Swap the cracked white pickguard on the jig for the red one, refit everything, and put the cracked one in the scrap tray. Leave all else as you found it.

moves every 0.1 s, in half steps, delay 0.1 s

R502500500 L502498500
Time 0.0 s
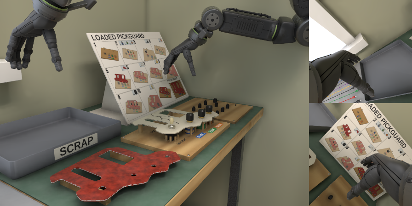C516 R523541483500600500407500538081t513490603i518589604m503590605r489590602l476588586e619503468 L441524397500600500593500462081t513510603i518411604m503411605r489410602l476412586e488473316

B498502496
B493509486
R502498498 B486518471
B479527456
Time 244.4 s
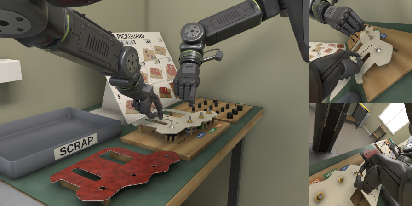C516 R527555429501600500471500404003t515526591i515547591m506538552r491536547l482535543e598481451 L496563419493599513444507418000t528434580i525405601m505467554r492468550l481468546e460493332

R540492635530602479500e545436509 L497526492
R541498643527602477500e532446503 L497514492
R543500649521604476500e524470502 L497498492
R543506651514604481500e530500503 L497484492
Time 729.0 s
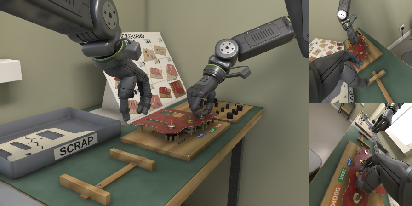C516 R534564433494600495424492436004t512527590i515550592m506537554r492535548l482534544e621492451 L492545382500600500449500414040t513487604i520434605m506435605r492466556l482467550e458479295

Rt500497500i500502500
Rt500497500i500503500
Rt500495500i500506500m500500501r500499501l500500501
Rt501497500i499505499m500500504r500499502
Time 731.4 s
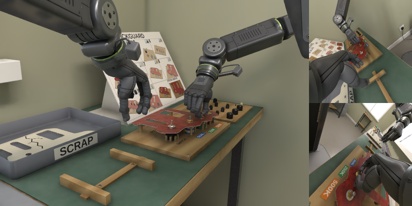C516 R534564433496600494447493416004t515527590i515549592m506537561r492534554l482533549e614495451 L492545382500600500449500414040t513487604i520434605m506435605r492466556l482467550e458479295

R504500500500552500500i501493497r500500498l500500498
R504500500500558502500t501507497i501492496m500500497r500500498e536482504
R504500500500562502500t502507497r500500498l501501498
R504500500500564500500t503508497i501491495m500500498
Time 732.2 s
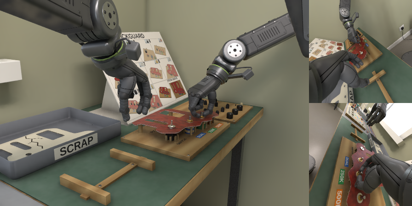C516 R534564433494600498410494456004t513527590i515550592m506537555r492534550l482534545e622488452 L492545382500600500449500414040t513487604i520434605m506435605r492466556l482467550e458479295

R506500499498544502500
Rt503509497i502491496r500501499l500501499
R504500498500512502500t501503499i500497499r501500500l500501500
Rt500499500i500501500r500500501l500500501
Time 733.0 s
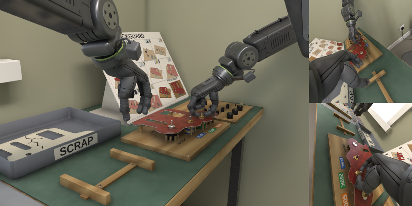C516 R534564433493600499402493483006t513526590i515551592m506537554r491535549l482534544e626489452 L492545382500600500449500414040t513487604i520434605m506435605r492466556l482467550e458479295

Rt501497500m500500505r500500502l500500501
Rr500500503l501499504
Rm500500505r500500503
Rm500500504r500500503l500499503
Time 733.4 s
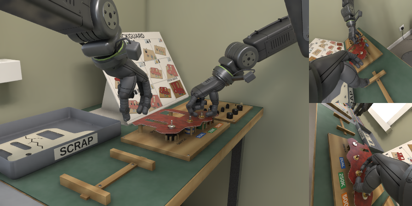C516 R534564433493600499402493483012t514522590i514557592m506537558r491535551l482534546e626489452 L492545382500600500449500414040t513487604i520434605m506435605r492466556l482467550e458479295

Rl500499502
Rr500500502l500500501
Rl500500501
Rr500499501
hold
Rr500499501
hold
R502490498
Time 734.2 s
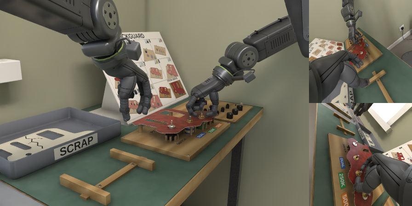C516 R534564433493600499402493483013t514522590i514557592m506537562r492534555l482533550e626489452 L492545382500600500449500414040t513487604i520434605m506435605r492466556l482467550e458479295

R502480498500502500500
R502464502500512500500
R503452510500524500500
R502450540500536500500
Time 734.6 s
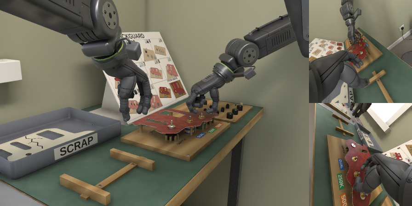C516 R534561434493600499401493485013t514522590i514557592m506537562r492534556l482533550e627488452 L492545382500600500449500414040t513487604i520434605m506435605r492466556l482467550e458479295

R504458575500546502500
R505474609500554500500
R506488631500558500500e510496499
R505502643500562500500
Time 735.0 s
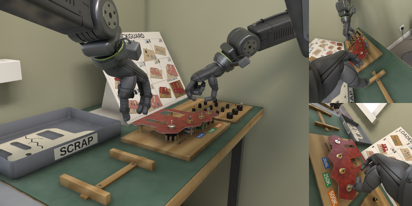C516 R535555445493600500401493509013t514522590i514557592m506537562r492534556l482533550e631488451 L492545382500600500449500414040t513487604i520434605m506435605r492466556l482467550e458479295

R505514645502562500500
R506530633502564500500
R506542617502562500500
R505550589502560500500
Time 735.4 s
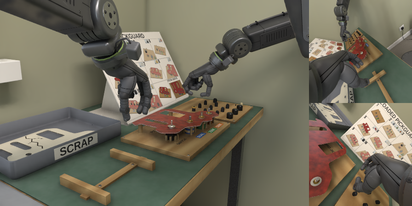C516 R535558467494600502409493541013t514522590i514557592m506537562r492534556l482533550e630489451 L492545382500600500449500414040t513487604i520434605m506435605r492466556l482467550e458479295

R504554563502558502500
R502550536502552500500
R502542516502544500500
R502530504502530500500
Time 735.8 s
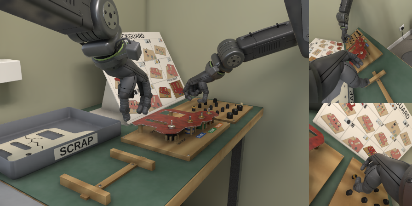C516 R536566477495600504425493566013t514522590i514557592m506537562r492534556l482533550e627496450 L492545382500600500449500414040t513487604i520434605m506435605r492466556l482467550e458479295

R500520500
hold
R500506498
hold
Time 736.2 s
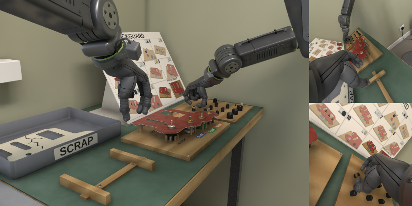C516 R536569477495600505432493573013t514522590i514557592m506537562r492534556l482533550e625500448 L492545382500600500449500414040t513487604i520434605m506435605r492466556l482467550e458479295

hold
hold
R502504498500498500500
R502508498500496500500
R502510498
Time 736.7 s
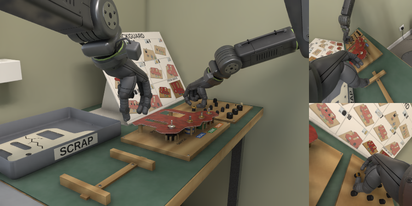C516 R536570477495600505432493573013t514522590i514557592m506537562r492534556l482533550e624500448 L492545382500600500449500414040t513487604i520434605m506435605r492466556l482467550e458479295

R502508498t500502501i500497500
Rt501505501i501495500
Rt500504500i501495500
Rt500503500i501495500
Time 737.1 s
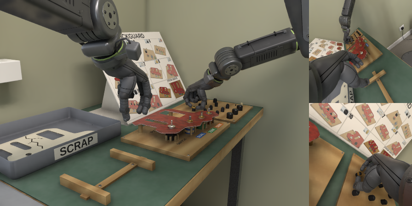C516 R536571477495600505431493572008t515525591i515554592m506537562r492534556l482533550e624501448 L492545382500600500449500414040t513487604i520434605m506435605r492466556l482467550e458479295

R502500500i501495500
Rt500501500i500497500
Rt500498499i500498499
Rt500501498i500496497m500500499r500500499
Rt500504497i501494496m500500497r500500497l501500498
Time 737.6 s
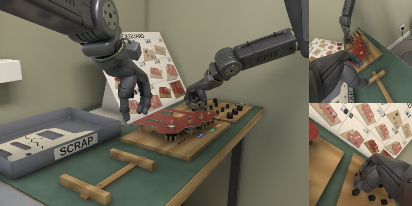C516 R536571477495600505431493572005t515526591i515550592m506537562r492534556l482533550e624501448 L492545382500600500449500414040t513487604i520434605m506435605r492466556l482467550e458479295

hold
Rt500504499i501494498m500500497
R502494498i501494498m500500497r500500498l501500498
R502492498r500500498
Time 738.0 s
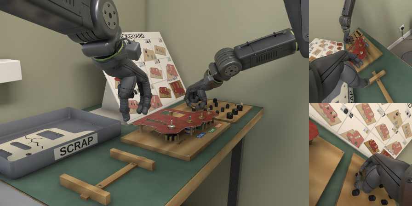C516 R536571477495600505431493572003t515527589i515549591m506537559r492534553l482533548e624501448 L492545382500600500449500414040t513487604i520434605m506435605r492466556l482467550e458479295

R502488498m500500497r500500498l500500498e500488504
R502484498r500500498l500500498
R502478498
R502476498498500498500t501505498m500500498r500500498l500501498
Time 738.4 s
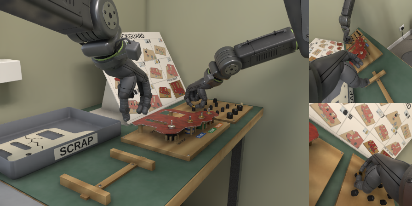C516 R535570477495600505431493572004t514527590i515549592m506537555r492533551l482533546e624500449 L492545382500600500449500414040t513487604i520434605m506435605r492466556l482467550e458479295

R502472500491500491500
R500470502482496482500
R498466502475480473500m500501499r500501499l500501499
R496458498471458467500
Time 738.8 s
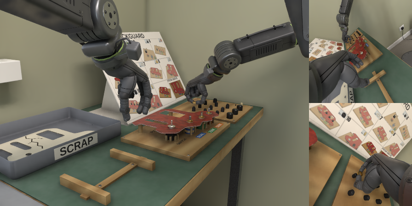C516 R536567477497600503431496572004t515526590i515548592m506537553r492533549l482534544e624497450 L492545382500600500449500414040t513487604i520434605m506435605r492466556l482467550e458479295

R498450484474436463500
R500446466476418463500
R504450446485404472500r500501499
R507458430492396483500
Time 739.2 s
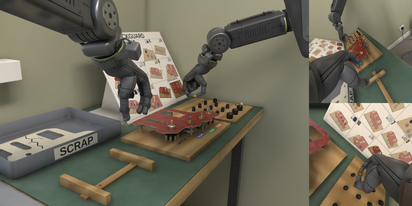C516 R536560476519598490416521550004t515526590i515548592m506538553r492534548l482535543e618490452 L492545382500600500449500414040t513487604i520434605m506435605r492466556l482467550e458479295

R510468421497390494500
R513478415498390498500e508492501
R515486413500388502500e506496501
R515494411497388506500
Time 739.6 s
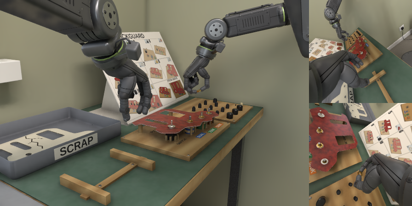C516 R537555467529596499404529505004t515526590i515548592m506538553r492535547l482535543e618487453 L492545382500600500449500414040t513487604i520434605m506435605r492466556l482467550e458479295

R517500413492388515500
R519506415484388522500
R520512424475388528500
R519518434469390527500
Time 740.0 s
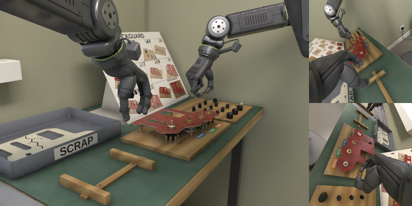C516 R539554452519597513421523444004t515526590i515548592m506538553r492535547l482535543e619488452 L492545382500600500449500414040t513487604i520434605m506435605r492466556l482467550e458479295

R516522447465392525500e463534492
R510526463464398518500e434516495
R504524478471410511500e418496497
R501520490479424506500e414484497
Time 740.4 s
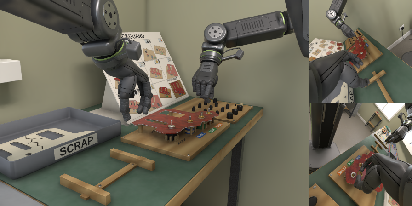C516 R541557443501600502464502407004t515526590i515548592m506538553r492535547l482535543e616494451 L492545382500600500449500414040t513487604i520434605m506435605r492466556l482467550e458479295

R500514496490448503500e434482497
R502508498e460486498
Re478490500
R504502498
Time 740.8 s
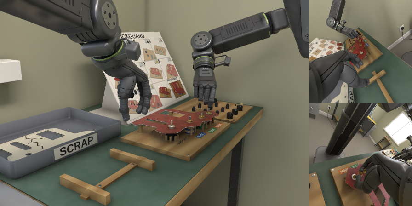C516 R541560442500600493496493400004t515526590i515548592m506538553r492535547l482535543e606491451 L492545382500600500449500414040t513487604i520434605m506435605r492466556l482467550e458479295

hold
R502500500
hold
hold
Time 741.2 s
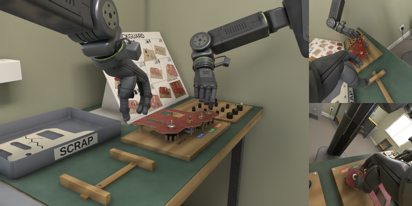C516 R541560442500600493498493400004t515526590i515548592m506538553r492535547l482535543e605491451 L492545382500600500449500414040t513487604i520434605m506435605r492466556l482467550e458479295

R502500500
Re490494501
R502504502
R502504502e488490501
R504508502e486492501
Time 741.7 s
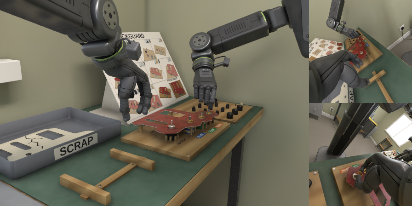C516 R541561442500600493498493400004t515526590i515548592m506538553r492535547l482535543e604490451 L492545382500600500449500414040t513487604i520434605m506435605r492466556l482467550e458479295

R504510502e490492499
R502512500e488496499
R502512498e488498499
R502512498e488500499
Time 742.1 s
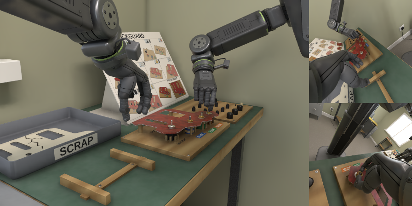C516 R541562443500600493498493400004t515526590i515548592m506538553r492535547l482535543e603489451 L492545382500600500449500414040t513487604i520434605m506435605r492466556l482467550e458479295

R502512498500502500500
R502508500500514500500
R502504500500530500500
R502502500500542502500
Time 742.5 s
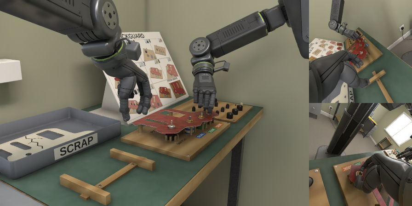C516 R541564443500600493495493400004t515526590i515549592m506538553r492535547l482535543e602489451 L492545382500600500449500414040t513487604i520434605m506435605r492466556l482467550e458479295

R502500500500546502500t501504498i501496498r500501500
R502498500500536502500t500501499i500499499
Rt500499500i500501500r500499500
R502498498500510500500t500498500i500501500r500499500
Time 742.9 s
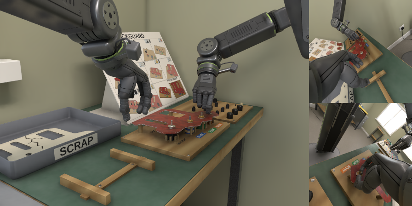C516 R541564443498600493473493404005t515526590i515549592m506538553r492536547l482535543e608489452 L492545382500600500449500414040t513487604i520434605m506435605r492466556l482467550e458479295

Rt500498500i500501500
Rt500497500i500502500
Rt499495500i499506499m500500501r500500501l500500501
Rt499497500m500499505l501498502
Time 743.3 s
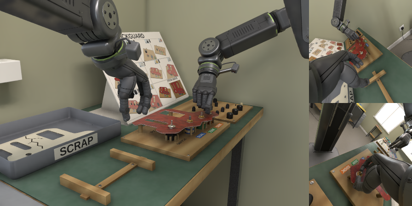C516 R541564443498600493471493405009t515523590i515552592m506538553r492535547l482535543e609489452 L492545382500600500449500414040t513487604i520434605m506435605r492466556l482467550e458479295

Rt499500501i499504500r500499505l500498504
Rm500500505r500499504l500499503
Rt500501500m499500505
Rr500500502l500500501
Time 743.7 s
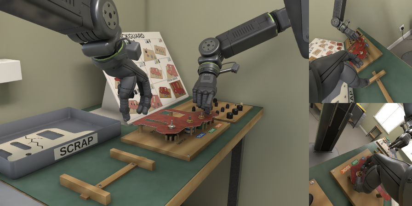C516 R541564443498600493471493405012t514522591i514556592m506537558r492534551l482533546e610489452 L492545382500600500449500414040t513487604i520434605m506435605r492466556l482467550e458479295

Rl500500501
Rm500500501r499500503l501500503
Rm500500501
Rr500500502
Rl500500501
R502498500500496500500t500502500i500498500
R502498500500476500500i501497499
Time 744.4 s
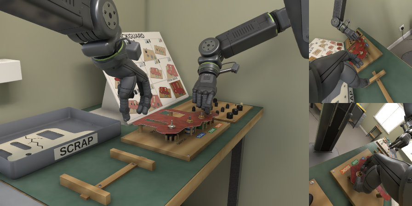C516 R541564443498600493471493405012t514522590i514557592m505537562r492534555l482533550e610489452 L492545382500600500449500414040t513487604i520434605m506435605r492466556l482467550e458479295

R502498502500454500500i500498500
R502498500500436500500t500502499i500497499l500500499e431498489
R502498500500430500500t501501500i500498500l500499500e423486486
R502498498500446500500t501503500i501496500l500499500
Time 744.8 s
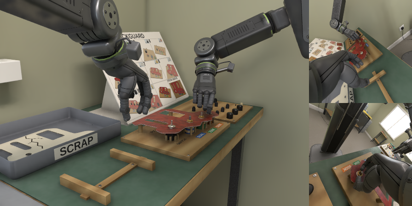C516 R541564443498600493484493402009t514524590i515555592m505537562r492534556l482533550e605489451 L492545382500600500449500414040t513487604i520434605m506435605r492466556l482467550e458479295

R502496498500476500500t500503501l500500501
R502498500500532500500t500503500i500499500l500501500e521490506
R502498502500582500500t500500499i500498499
R504498500500620500500t500503498i500495498m500500498r500500498l500500498
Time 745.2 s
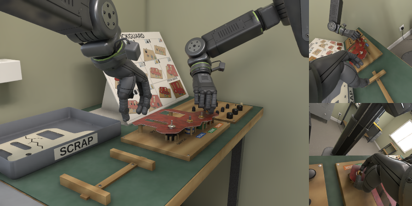C516 R541564443500600493506493400005t515526591i515552592m505537562r492534556l482533550e599487450 L492545382500600500449500414040t513487604i520434605m506435605r492466556l482467550e458479295

R504496498500640500500t501506497i502492496m500500497l501500498e623476517
R504496500500648502500t501507497i502492496r500500497
R504496502498642502500t501505498i501495497e596454506
R504496502498606504500t500501500i499499500m500500501r500500501
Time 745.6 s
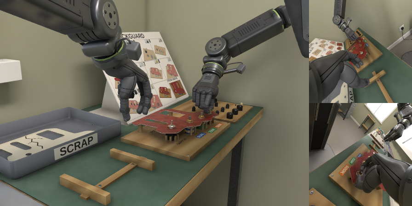C516 R541564443497600496444495417003t514528589i516550591m505537559r492534553l483533548e615484453 L492545382500600500449500414040t513487604i520434605m506435605r492466556l482467550e458479295

R502496500498556504500t500499501i499501501l500500501
R500496498498484504500t500498500i499502500
R498496496500424502500t500497500i500502500e460536498
R500498496500382500500
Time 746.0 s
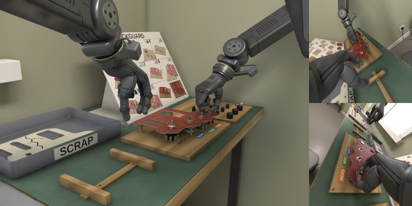C516 R541564444494600497416494446005t514527590i515551592m505537560r492534554l482533549e622480453 L492545382500600500449500414040t513487604i520434605m506435605r492466556l482467550e458479295

R500498496498362500500t500499500i500501500e392536491
R500498496498354500500i499501500m500500501
R500498496498358500500t500502501m500500502r500500501l500500501e370520476
R500498496498396500500t500500501i500499500
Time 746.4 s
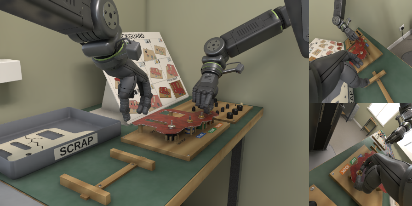C516 R541564443497600494466494406008t514525590i515554592m505537561r492534554l482533549e610486452 L492545382500600500449500414040t513487604i520434605m506435605r492466556l482467550e458479295

R502496496498446500500t501503499i501495498m501500500r499500500l500500499
R502496498500518500500t501506497i501492497m500500497r500500498l500500498
R504496500500576500500t500501500i500499500m500500501r500500501l500500501e565490515
R504496500500618500500i500500501r500500501l500500501
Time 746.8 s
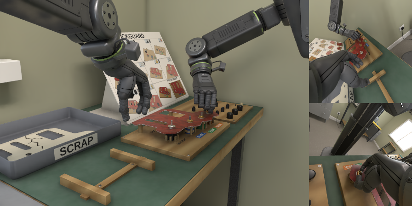C516 R541564443500600493505493400004t515527589i515551590m506537561r492534554l482533549e599488450 L492545382500600500449500414040t513487604i520434605m506435605r492466556l482467550e458479295

R504496500500638500500t500503499i500497499m500500501r500501500l501500500
R504498500498648500500t501507497i501493497m500500497r500500497l500500498e616468510
R504498502498642502500t501506497i501494497m500500498r500500498
R504498500498606504500t500501500i500499500m500500501r500500501l500500501
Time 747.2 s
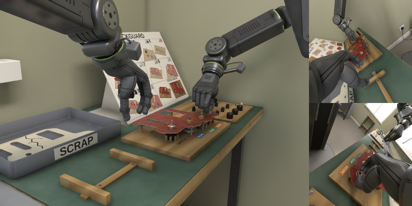C516 R541564443497600495453494412004t514527590i515551591m505536562r492534555l482533549e616485453 L492545382500600500449500414040t513487604i520434605m506435605r492466556l482467550e458479295

R504498500498556504500t500498501i500501501r500500502
R502498498498484502500t500497500i500502500e494510499
R500498496498424500500t500497500i500503500
R498498496500382500500
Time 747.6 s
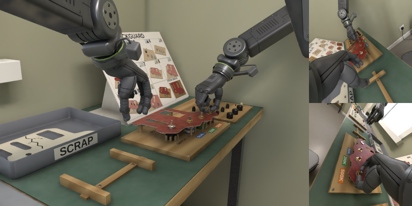C516 R541564444494600497416493446005t514526590i515552592m505536562r492534555l482533550e623480453 L492545382500600500449500414040t513487604i520434605m506435605r492466556l482467550e458479295

R498496496500362502500t500499500e394538491
R500498496498354502500
R500498496498360500500t501502501i500497500e364512478
R500498496498396500500t501500501i500499500
